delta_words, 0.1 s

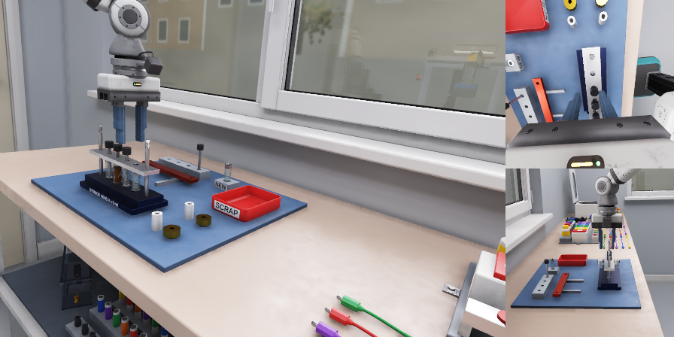R -238 138 675, 1 100 1, -62 1 -78, 34. Base. Camera 284, 3 26 97, 99 -10 0

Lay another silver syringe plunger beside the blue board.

R left 4 near 7 tipaway 0 B500500500
